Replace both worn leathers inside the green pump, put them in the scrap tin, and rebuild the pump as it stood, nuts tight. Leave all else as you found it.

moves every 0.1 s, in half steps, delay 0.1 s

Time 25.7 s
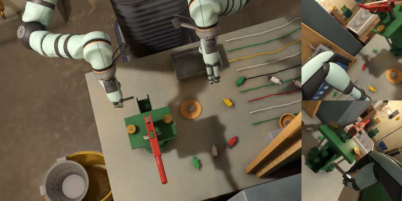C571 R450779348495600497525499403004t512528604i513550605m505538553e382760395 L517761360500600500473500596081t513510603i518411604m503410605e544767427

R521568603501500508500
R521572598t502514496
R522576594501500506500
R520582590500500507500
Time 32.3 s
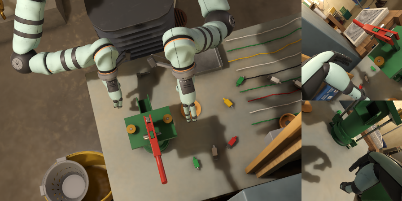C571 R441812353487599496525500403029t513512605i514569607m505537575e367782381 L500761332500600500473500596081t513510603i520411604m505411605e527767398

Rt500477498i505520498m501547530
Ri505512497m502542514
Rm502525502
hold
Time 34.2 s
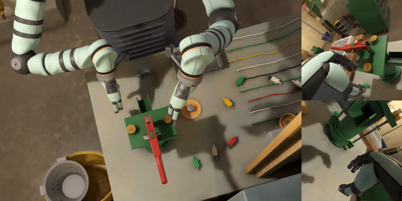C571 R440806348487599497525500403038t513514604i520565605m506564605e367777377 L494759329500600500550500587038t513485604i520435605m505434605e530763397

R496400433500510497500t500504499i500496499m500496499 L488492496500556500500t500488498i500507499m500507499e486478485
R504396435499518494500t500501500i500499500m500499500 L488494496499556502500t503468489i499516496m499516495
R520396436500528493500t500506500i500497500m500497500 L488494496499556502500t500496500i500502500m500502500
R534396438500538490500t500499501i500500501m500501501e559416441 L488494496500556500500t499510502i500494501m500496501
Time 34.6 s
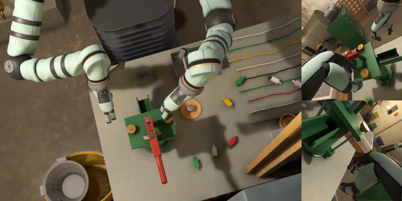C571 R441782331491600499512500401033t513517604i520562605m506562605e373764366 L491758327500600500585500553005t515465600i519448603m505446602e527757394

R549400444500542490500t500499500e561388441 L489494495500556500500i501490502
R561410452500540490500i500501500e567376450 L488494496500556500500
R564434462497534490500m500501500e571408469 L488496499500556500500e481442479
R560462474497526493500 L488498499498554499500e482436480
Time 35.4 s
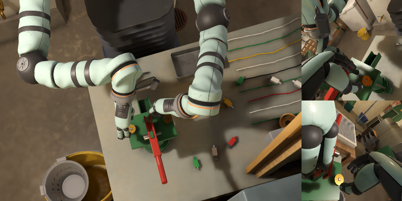C571 R459765317500600500475500403034t512516604i520563605m506563606e394740355 L487760325500600501599500487033t512484605i520438605m505438605e519738387

hold
hold
hold
hold
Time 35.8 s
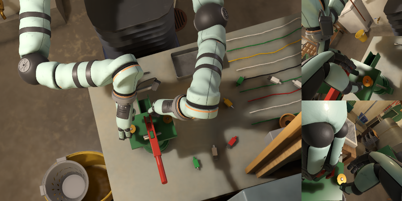C571 R459766317500600500475500403034t512516604i520563605m506563606e394740355 L486759325500600500599500486033t512484605i520438605m505438605e519738387

R499496502 L501496506
L500494507
hold
L500496507
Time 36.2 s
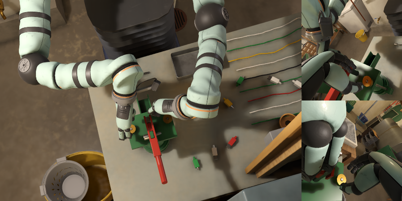C571 R459765317500600500475500403034t512516604i520563605m506563606e394740355 L486759325500600500599500486033t512484605i520438605m505438605e519738387

hold
hold
R498506503 L500514503
R498516503 L500532500499498502500
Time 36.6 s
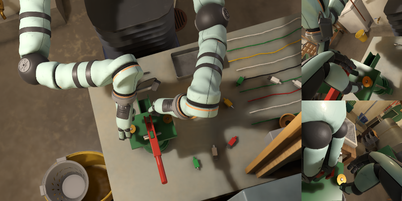C571 R459766317500600500475500403034t512516604i520563605m506563606e394741355 L486761325500600500599500486033t512484605i520438605m505438605e519739387

R498522503 L499542502
R500524503 L500544503
R500520503 L499540504
R500516503t500503500i500497500m500497500 L499534504t500496500i500503500m500502501
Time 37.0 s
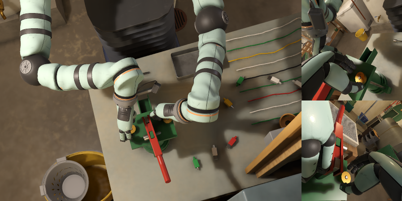C571 R459772317500600500475500403034t512516604i520563605m506563606e394745356 L486771325499600500599501487033t512484605i520438605m505438605e519745388

R498508503t500505500i500495500m500494500 L499518504t500494500i500505500m500504500
R498500503
Rt500504500i500495500m500495500 Lt500499500i500501500m500501500
Rt500503499i500498499m500498499 Lt501488497i499505499m500506499
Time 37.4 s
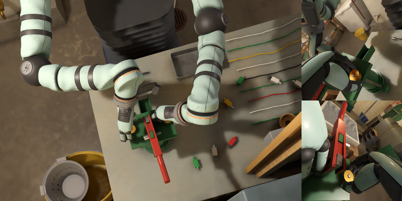C571 R459773317500600500475500403025t513520604i520558605m506557606e393746356 L486773325500600500599500487025t512479605i520442605m505441605e519747388

Rt502520494i499491497m499490496 Lt503476492i498511497m500511496
R500496503500492500500t504534485i498484494m499483492 L499496504500492500500t502478492i499510497m500510496
R500496503500454500500t504535484i498483494m499483492 L499496504500454500500t502479492
R499496504500414500500t504533485 L499496504500414500500t502480493
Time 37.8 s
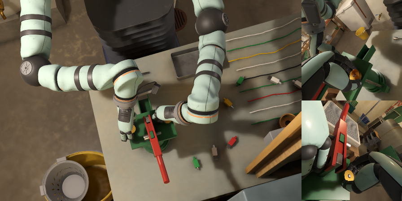C571 R459773317500600500489500401020t513523604i520555604m505556605e391748357 L487773324500600500600500502020t513477604i520444605m506444604e522751390

R498496503500394500500t503529488i498487496m499485494 L499496504500394500500
R498496503500390500500t501522492i497490498m500488496 L498496503500392500500t502481494e531560536
R497494500498388499500t500516495i498494499m500491497 L498496503499392502500t502483494i498508498m499508497
R497496500500390497500t499511497i498495499m501493498 L498496503499392502500t502485496i498506499m499506498
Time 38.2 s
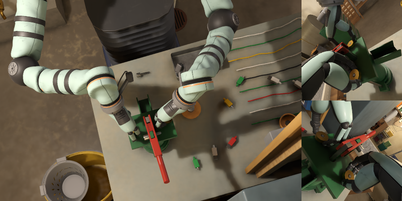C571 R459773318499600500565501424020t514523604i520555605m505556605e379754360 L486773325500600500567500574020t512477604i520444605m506443604e530765398

R500496500501390498500t499507498i499497499m500495498 L500496503500390500500t503487496i499505499e485518507
R500496500501390498500t498505499i499498499m500496499e531502495 L500496503502390501500t503489497i499505499m500505499
R499496502501390498500t498504499i499499500m500497499 L499496502502392501500t502490498i499505499m500504499e459494486
R500496503500390500500t499503500m500498500 L499496502501392498500t501493498i499503499m500503499e468466473
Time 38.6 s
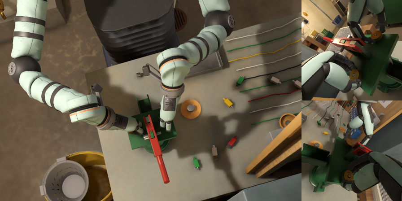C571 R459773317499600500600501507022t513522604i520557605m505556605e384754359 L486773325498600500481499598021t512477604i520443605m505443605e525767398

R500496503500390500500t500501500i500499500m500499500 L500496503501390498500t501497500i500501500m500501500e470442462
R502496504501406498500t501500500i500499500m500501500 L500496503500404497500t501500500i500499500m500499500e472436463
R502496504500484500500t501499500i500501500 L502496501500482497500t501501500i500499500m500499500
R500496503499566502500t500498500i500502500m500502500 L502496504501564498500t501501500i500498500m500498500
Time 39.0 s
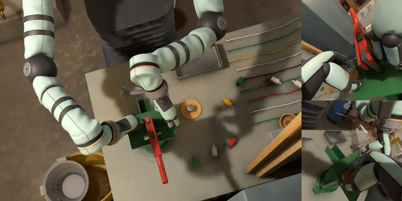C571 R459773317500600500591500541025t514520605i520558606m505557606e395748357 L486774324499600500448500585025t512479604i520442605m505442605e523757392

R499496504499602502500t500497500i500503500m500503500 L503494507501602498500t500501500i500497500m500497500
R500496503500610500500t500496500i500503500m500505500e434532517 L504494505500610500500t500503500i500497500m500497500
R500496503498610499500m500504499 L504496501500612500500
R500498503498610499500 L504498501500612500500t500503500
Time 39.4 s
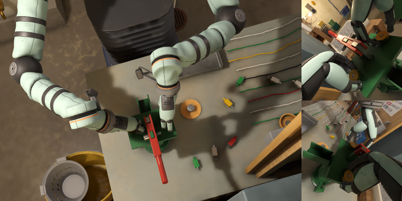C571 R459773317499600500596501471031t514517604i520561606m505561606e380754360 L486773325500600500516499599029t512481604i520439605m505439605e537758397

R500498503500610500500t499499500m500501500e489496502 L504496501499612502500i500499500m500501500
R500496503501610498500t499500500 L503496500499612502500m501500500
R502496504498608499500m500499500 L502496501499612502500
R500496503497610500500t499503500i500496500m500497500 L500496503500610503500t500497500i500502500m500502500
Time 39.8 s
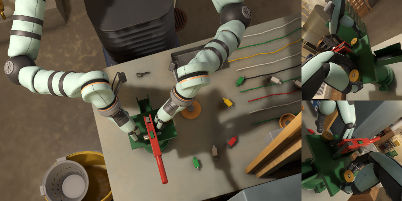C571 R459773317500600501543501410033t513517604i520561606m505562605e380751359 L486773325501600500584500554031t512482604i520439605m505439605e537755396

R500496503500610500500t500505500i500495500m500495500 L500496503502608501500t500495500i500505500m500505500
R502496501499602502500t500505500m500495500 L499496502500602500500
R499494502498564503500t500505499i500496499m500498499 L498494503499564502500t501496500i500501500m500501500
Rt501518495i499490497m500492497 L498494506500522500500t502484495i499507498m500507497
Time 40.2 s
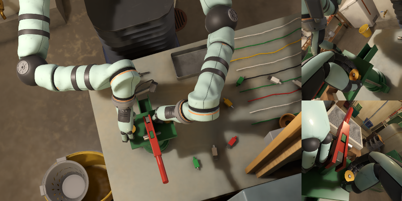C571 R459773317500600499476500403025t513520605i520556606m505557605e393744356 L486773324498600500599502489024t513479605i520442605m505442605e524744389

Rt503529489i498486495m500488495 L498494506500504497500t503473489i498511496m500511495
Lt501480493i499508498m500508497
Rt503526491i498486496 Lt501481493i499508498m500508497
Rt502522493i498488497m500491497 Lt501479492i499509497m499510496
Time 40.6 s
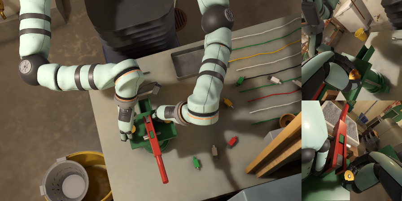C571 R459773317499600499475499403020t513523604i521555605m505556604e393743356 L487773325499600500599501487021t514476604i520443605m506443604e523743388

R498496503501476498500t501517495i498491498m500493498 L498496503500474500500t500485495i499506498m499507497
R498498503503432500500t500510498i499495499m500497500 L498496503500430500500
R498498503500400500500t499506499i499497499m500498500 L499496504500400500500e566564539
R498498503498390499500t499505499m500498500 L498496503500392500500t500484495m500506498
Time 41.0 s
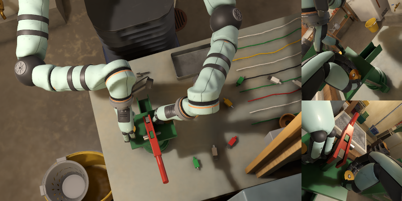C571 R459773317499600501518501402022t513522605i521556606m505557605e385749358 L487773325500600500595500531021t513477604i520443604m505443604e533752394

R498498503498388499500t500504499i499497499m500498499 L499496502500392500500t501482494i499508498m500509497
R499496502500390500500t500503499m500499499 L499496502499392502500t501480494i499509498m500510497
R497496500501390498500t500502499i500497499e495518507 L499496502499390502500e508506506
R499496502501388498500 L502496501499390502500
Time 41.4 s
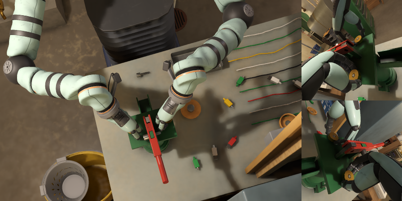C571 R459773317499600500585501447023t513522604i520556605m505557605e378753360 L486773325500600500541500591021t512476604i520444605m505443605e540756398

R499498502501390498500t499505499i499495499m500497499 L502496501500390500500t502482494i499508498
R502498501501390498500t500510498i499493499m500495499 L500496503500390500500t502484495i499506499m500508498
R502496501501390498500t500505499i499497499m500497499 L502496501500390500500t501492498i499503499m500504499
R500496503498390499500t500499500i500501500m500501500 L502496501500390500500t500501500i499500500m500501500
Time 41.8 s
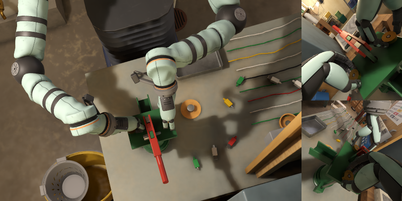C571 R459773317500600500596500528021t514522604i520556606m505557605e389750357 L486773325499600500460500592021t512477604i521444605m505443605e531753393

R502496504498440499500t500498500m500502500 L500496503500440500500i500499500m500499500
R502496504499530502500t500497500i500502500m500503500 L500496503500528500500t500501500i500498500m500498500
R501496506500590503500t500497500i500502500m500504500e435540513 L501496506500588500500t501501500i500497500m500497500
R501496506500608500500t500497500i500503500m500504500 L501496506500610500500t500501500i500497500m500497500
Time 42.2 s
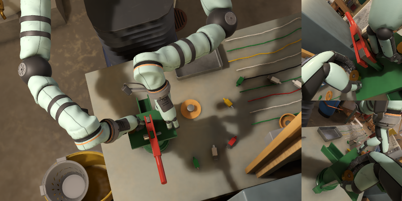C571 R459773317499600500599501512028t514519604i520559606m505559605e387750358 L486773325500600500475500597026t511480604i520441605m505441605e532753394

R500496503500610500500t500498500m500503500 L502496504500612500500t500502500
R502498501500608500500i500503500 L503496502499612502500
R502498501500608500500e478498504 L502498501500612503500t501503500e518512513
R500496503498610499500t499499500 L502498501500612503500i500499500m500499500
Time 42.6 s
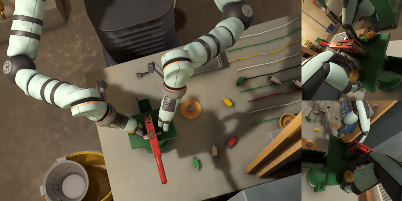C571 R459773317499600500576501435032t513518604i520562606m505562605e377752360 L486773325501600501555499583030t512482604i520440605m505439605e540756398

R500496503498610499500 L502496501499610502500
R500496503500610500500 L502494501499610502500
R500496503500610500500t500504501i500494500m500496501 L500496503500610503500t501495500i500504500m500505500
R500496503500610500500 L499496502500610503500
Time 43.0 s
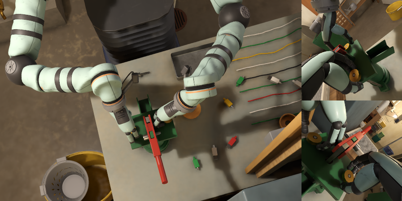C571 R459773317501600501503501400029t513519605i520560606m505560605e384746357 L487773325500600500599500515028t513481604i520441605m505441605e533751393

R499496502499560502500t500505500m500496500e549486493 L496496502499560502500
R499496502499472502500t500506499i499496499m500497499 L497496505500470500500t500496499i499501500m501501499
R499496504500412503500t500502500i500499500m500498500 L498496506500410497500t501485496i499505499m500506498e559552534
R498494503499392502500t499502499 L499496504498392499500t502474490i498511497m500511495
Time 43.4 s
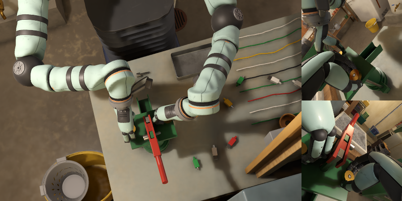C571 R459773317499600501528501404024t513521605i520557606m505558606e384748357 L487773325501600500591499541022t512477604i520443605m505443605e534751394

R498496503500388500500m501498500 L500496503499390502500t504473489i498512496m499513494
R497498500500388500500t499502499 L499496502500390503500i498514496m499514495
R497498500500388497500m501497499 L499496502500390503500t503477491i498513496e507502505
R499496502501388498500i499499499 L499496502500392500500t502479492i499511497m500511496
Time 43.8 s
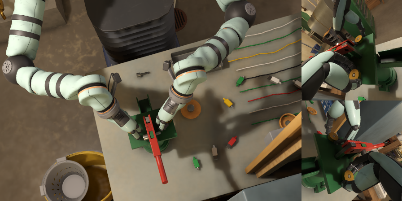C571 R459773317499600500590501456024t513522604i521557606m506558606e377752360 L486773325500600500532500595019t513476604i520443605m504444605e542755398

R500496500501388498500t499502500i499498499m500496499 L499496502500390500500t501483495i499509498m501508497
R500496500501390498500t499503500 L500496503500390500500t501487497i499506499m501506498
R500496503501390498500t499497500i499504500m500503499 L500496503500390500500t500493498i499503499m500503499
R500496503500390500500t499496500i499505500m500504499 L500496503501390498500t500499500i499500500m499501500
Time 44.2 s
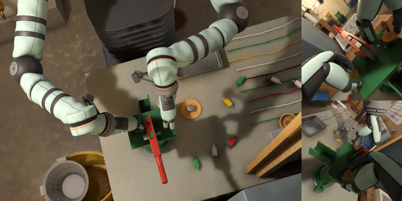C571 R459773317500600500592500538026t512521605i520559605m506558605e388749357 L486773325498600500451499587021t513477604i520443605m505444605e533751393

R502496504498440499500t500495500m500505499 L500496503500438497500t500500499i500499500m499499500
R502496504500530500500t500497500i500502500 L500496503500528497500t501501500i500498500m499499500
R501496506500590503500i501500500m500504500e432540513 L501496506501588498500i500497500m500498500
R501494506499608502500m499503500 L503496507500608500500t501501500i500497500m500497500
